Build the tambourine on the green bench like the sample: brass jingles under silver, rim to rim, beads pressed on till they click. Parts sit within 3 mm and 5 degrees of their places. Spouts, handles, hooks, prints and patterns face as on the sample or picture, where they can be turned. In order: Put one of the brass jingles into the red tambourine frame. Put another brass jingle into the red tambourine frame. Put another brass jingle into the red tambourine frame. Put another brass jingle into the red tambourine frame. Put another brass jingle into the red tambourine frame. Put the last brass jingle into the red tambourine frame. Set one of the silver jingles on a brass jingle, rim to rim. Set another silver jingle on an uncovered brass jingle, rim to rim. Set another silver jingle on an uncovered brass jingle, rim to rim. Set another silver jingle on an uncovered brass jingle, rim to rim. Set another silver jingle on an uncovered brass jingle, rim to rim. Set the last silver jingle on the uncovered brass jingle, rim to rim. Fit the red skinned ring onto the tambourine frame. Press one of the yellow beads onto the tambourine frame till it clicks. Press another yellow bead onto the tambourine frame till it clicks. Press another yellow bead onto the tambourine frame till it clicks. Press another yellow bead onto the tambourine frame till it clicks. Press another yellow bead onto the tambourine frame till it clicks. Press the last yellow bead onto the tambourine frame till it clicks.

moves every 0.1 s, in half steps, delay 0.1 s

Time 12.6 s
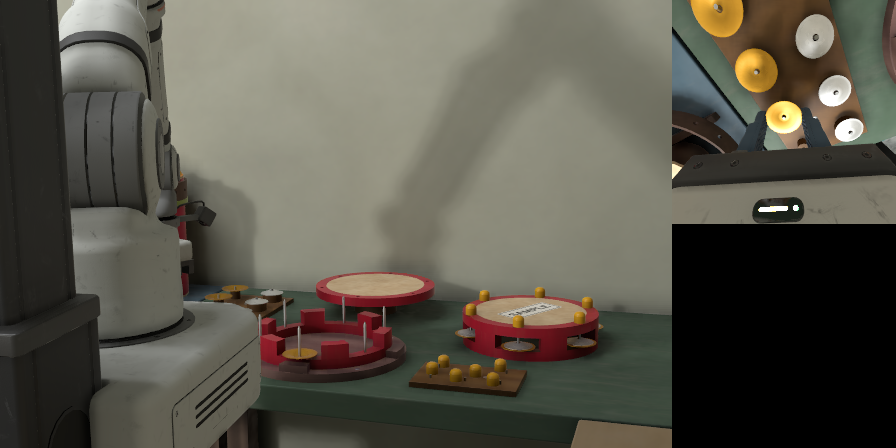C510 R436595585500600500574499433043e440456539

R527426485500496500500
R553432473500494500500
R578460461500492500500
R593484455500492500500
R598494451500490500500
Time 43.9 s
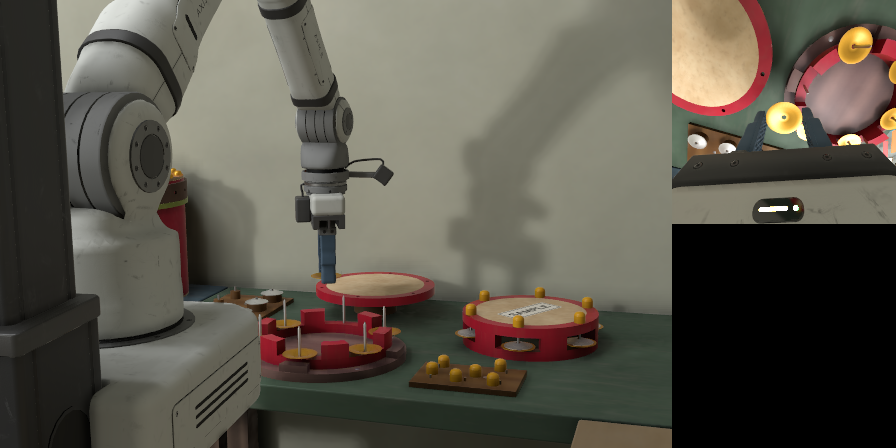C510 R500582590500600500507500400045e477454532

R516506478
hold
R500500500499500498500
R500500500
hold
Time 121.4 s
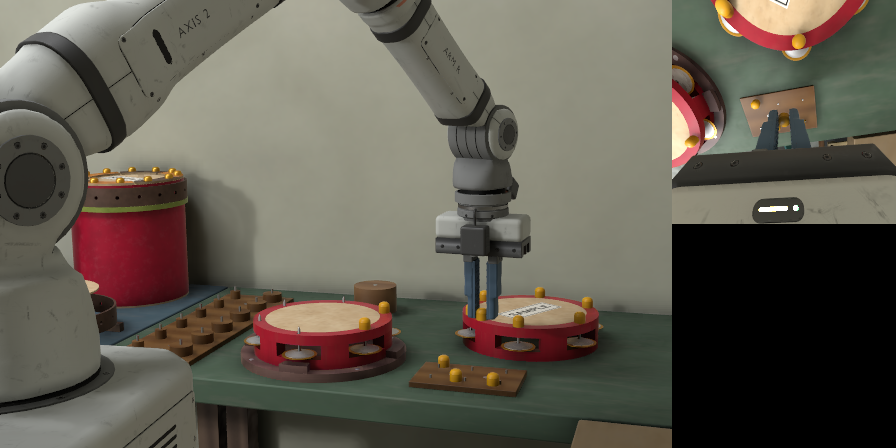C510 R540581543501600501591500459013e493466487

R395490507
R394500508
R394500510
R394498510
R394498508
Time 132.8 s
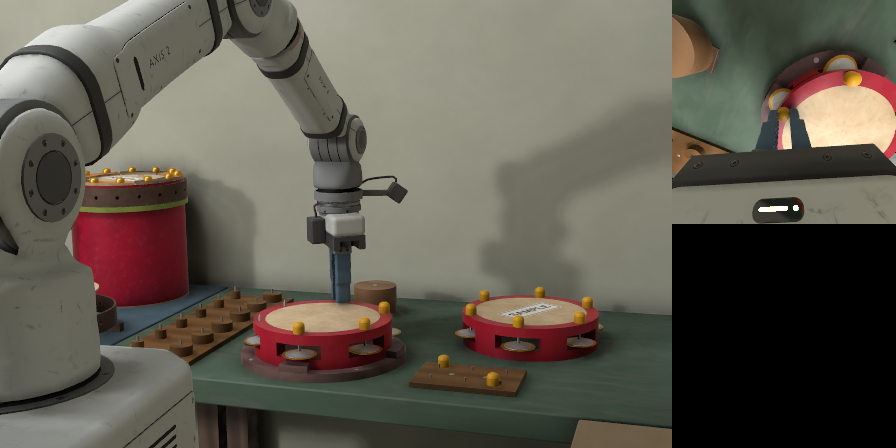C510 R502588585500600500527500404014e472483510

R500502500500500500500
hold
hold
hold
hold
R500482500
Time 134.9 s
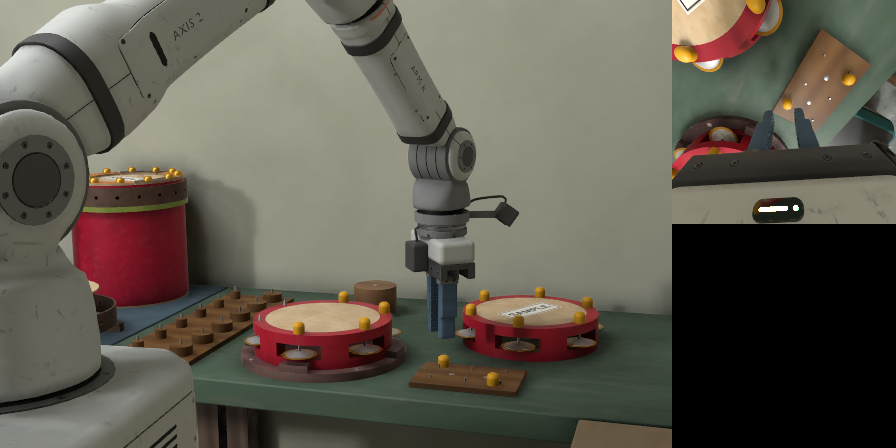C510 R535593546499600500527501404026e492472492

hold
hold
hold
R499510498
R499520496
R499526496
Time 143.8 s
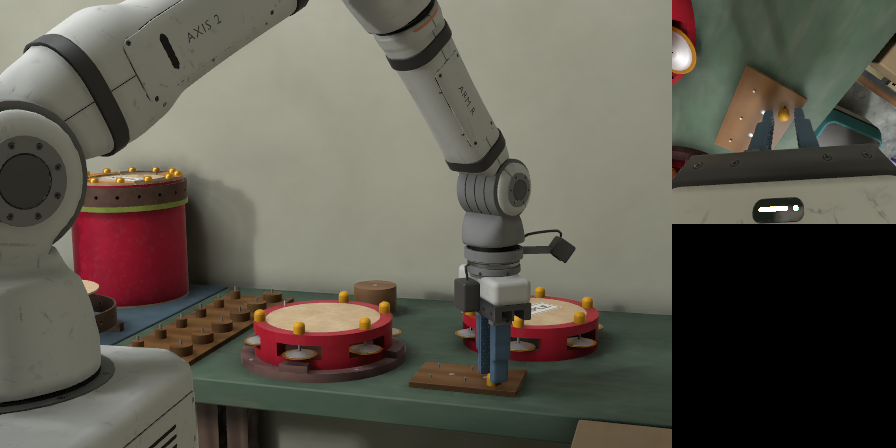C510 R548599527500600500527500404026e502472484

hold
R500500500
R500500500500500500474
R500500500
hold
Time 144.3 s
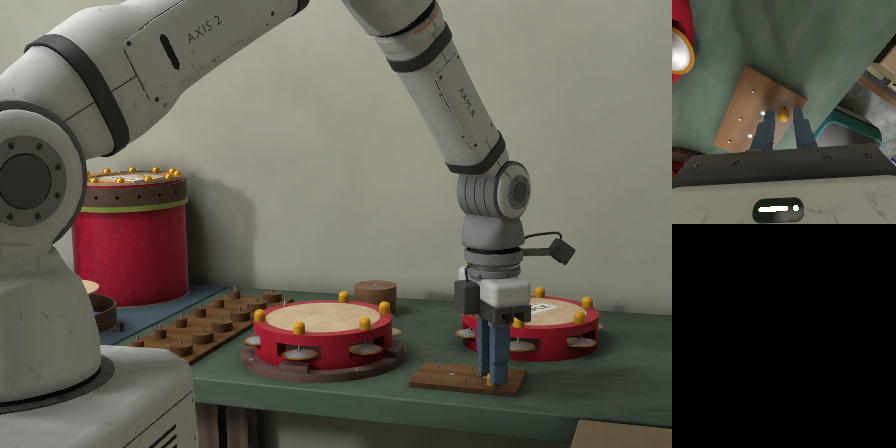C510 R548599527500600500527500404014e502472484

hold
R500496500
R500480500
R498460501
R493434504
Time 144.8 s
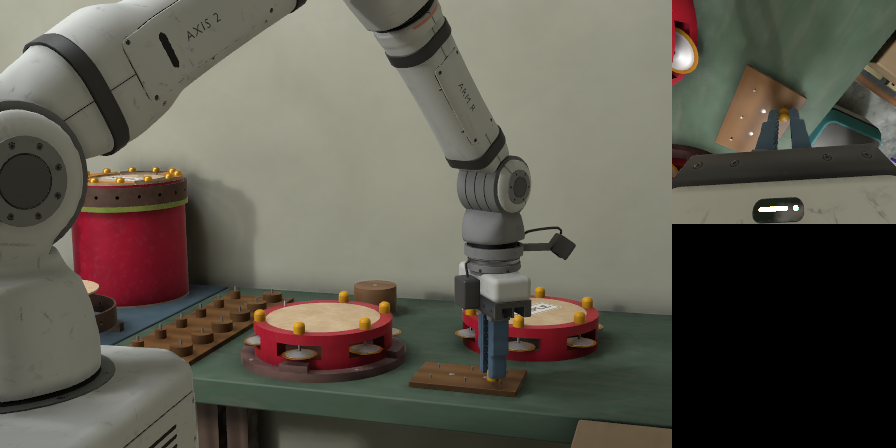C510 R548595527500600500527500404014e501470482

R481416514
R460424533
R440448550
R429476562
R424492565
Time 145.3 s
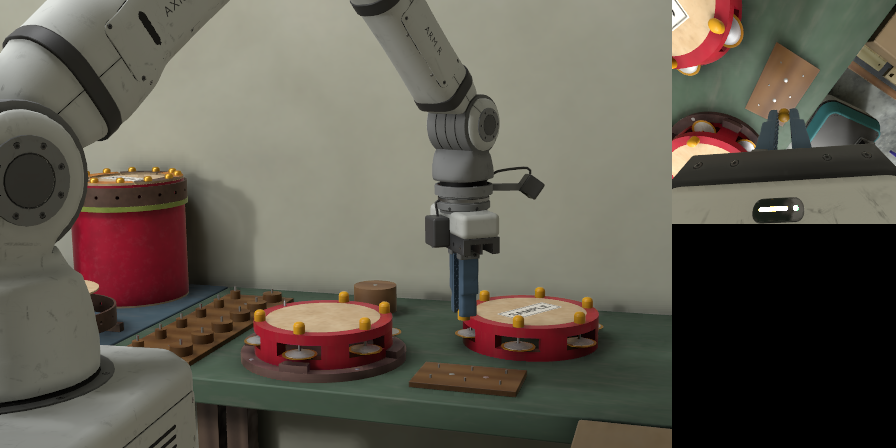C510 R536579537500600500527500404014e490460484

R421500568
R419500569
R419500569
R421500568
R421500568
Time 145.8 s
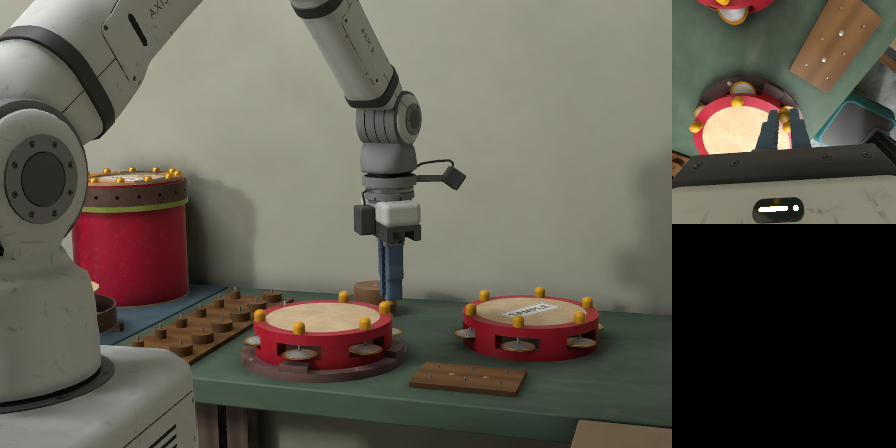C510 R512580557500600500527500404014e478461493

R420500566
R420500566
R421500568
R421498568
R423498563
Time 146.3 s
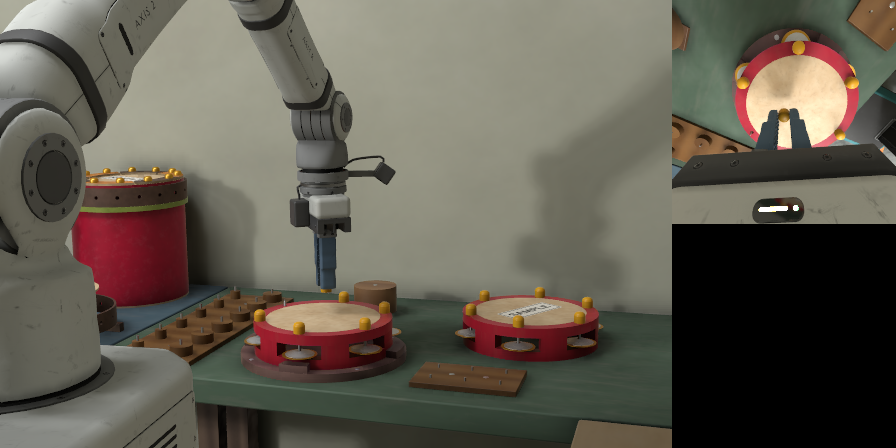C510 R491579575501600500527500404014e466466503

R436498551
R455500537
R477500520
hold
R500500500501500502500
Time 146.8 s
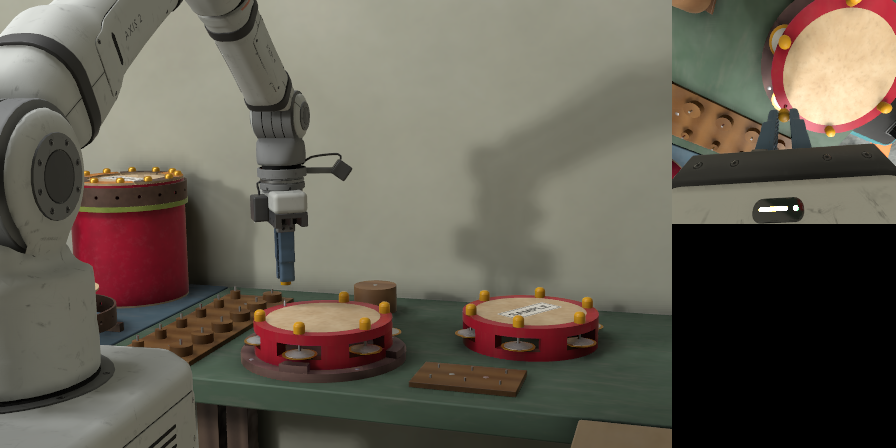C510 R482579582500600500527500404014e461469507

hold
hold
R497508497
R496516495
R497522497
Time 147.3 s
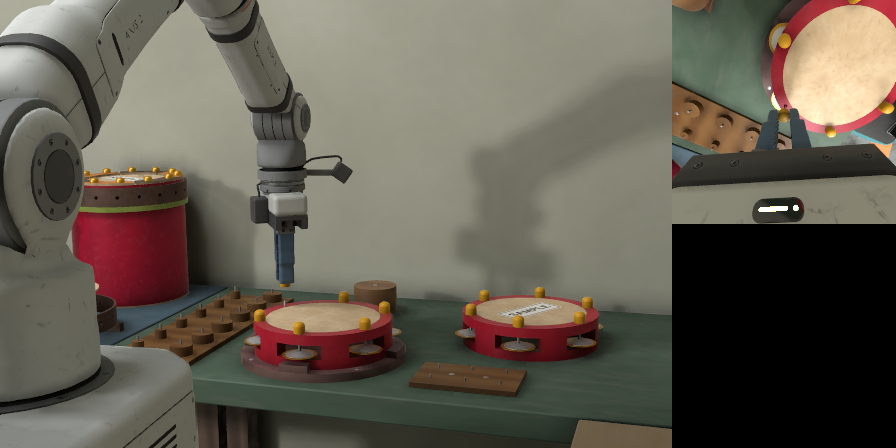C510 R482581581500600500527500404014e461470507

R499522498
R500520500
R500518500
R500520500
R500522500
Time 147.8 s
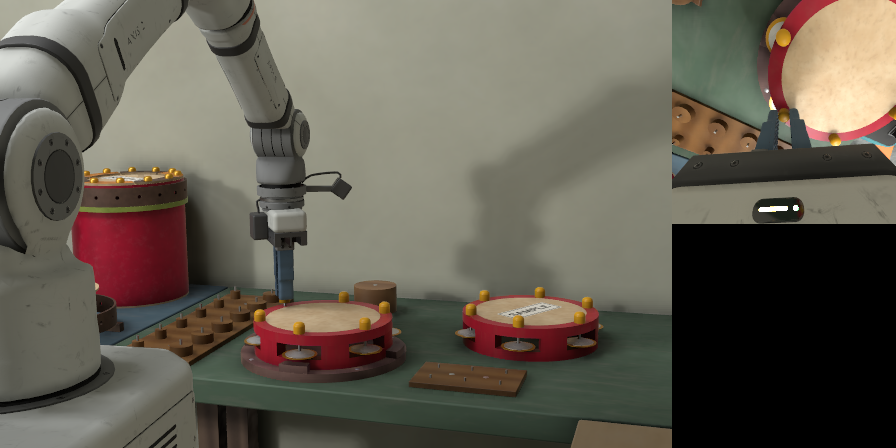C510 R482587581500600500527500404014e462473509

R500514500
hold
hold
R500508500
R500502500
hold
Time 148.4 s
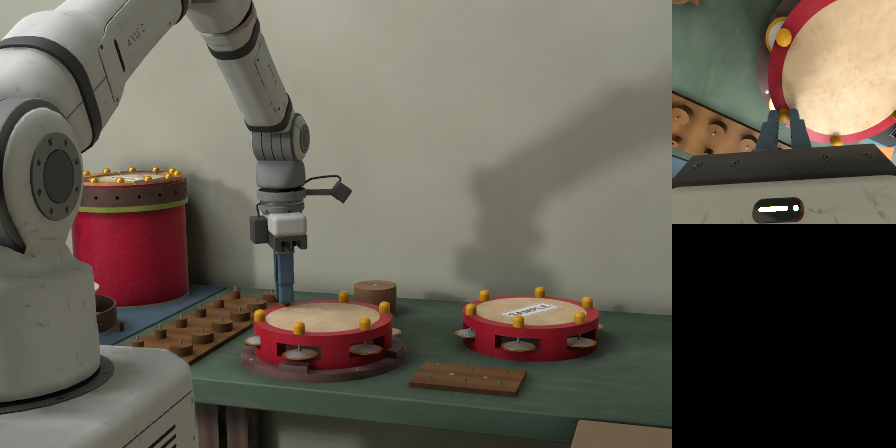C510 R482587581500600500527500404014e462473509

R500500500500500500512
hold
hold
hold
hold
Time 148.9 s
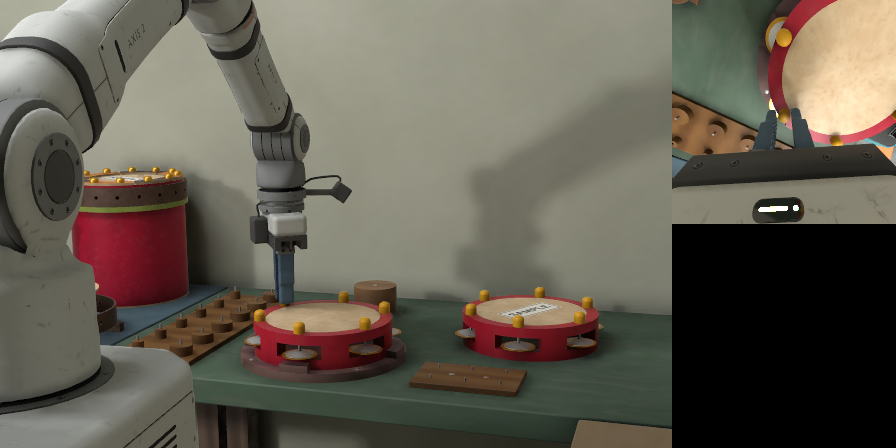C510 R482587581500600500527500404026e462473509

hold
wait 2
R500480500
R499456498500500500534
R496426489
R493406477
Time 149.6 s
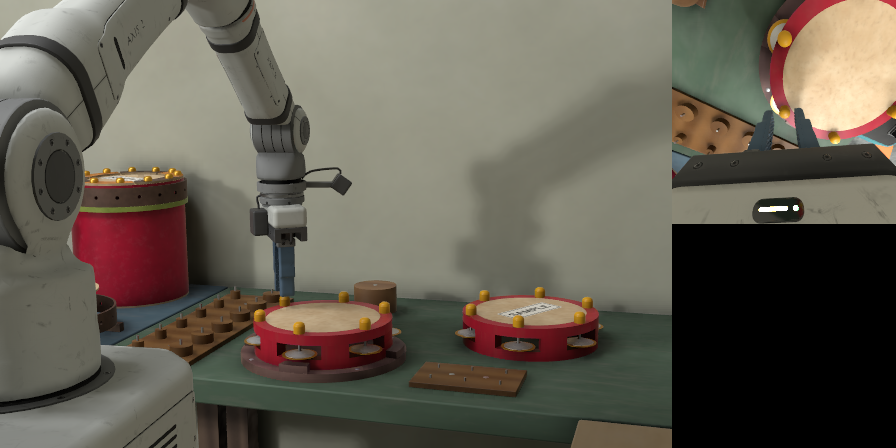C510 R482579581500600500527500404026e461468506

R485404459
R479416444
R479434446
R485452457
R493476477
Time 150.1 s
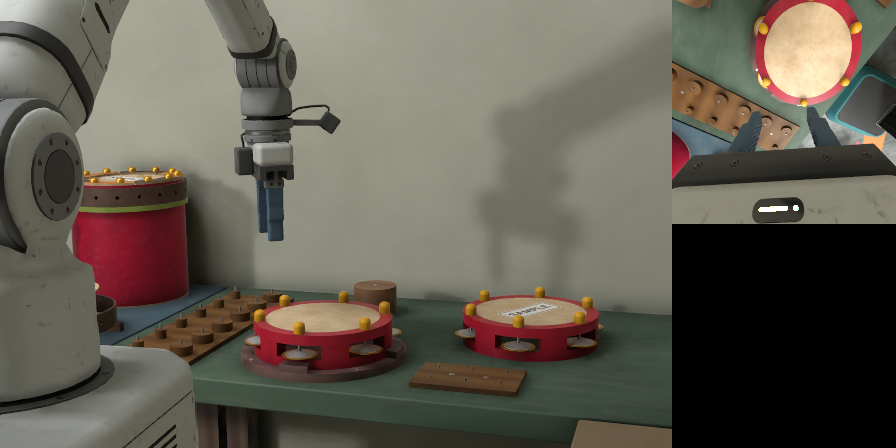C510 R477558568500600501527501404060e456450492

R498492492
hold
hold
hold
hold
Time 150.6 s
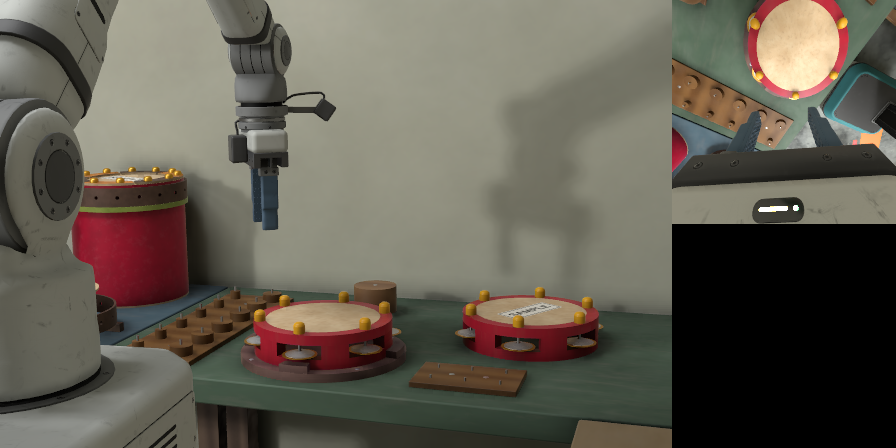C510 R477557567500600500527500404060e456449491

hold
hold
hold
hold
hold
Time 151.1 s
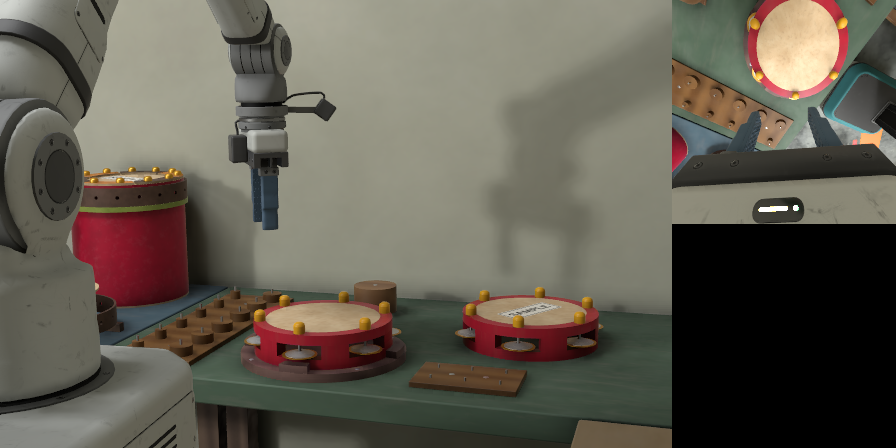C510 R477557568500600500527500404060e456449491

done
